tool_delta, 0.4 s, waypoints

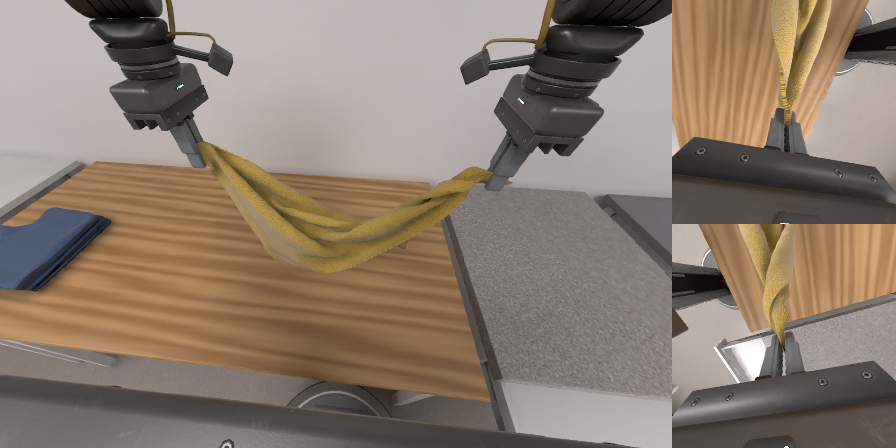R 236 203 272, -1 100 0, 17 0 99, 6. L -228 204 330, 0 100 0, -8 0 -100, 3. Base. Head 5 48. Camera 737, 0 74 67, 100 0 0

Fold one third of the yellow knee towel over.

R492503494500500500501 L496496494500500500497 B500500501 E501500
